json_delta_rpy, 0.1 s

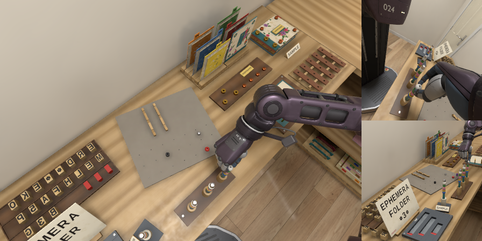R 356 -118 153, -21 -4 -98, -19 98 0, 4, tips 13 27 104, 13 51 105, 6 36 58, -8 34 51, -18 33 46. Camera 269 70 737, 39 -18 -90, -37 -93 3

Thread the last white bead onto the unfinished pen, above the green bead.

{"arm": {"position": {"x": 0.5, "y": 0.6, "z": -3.1}, "grip": 0.00}}
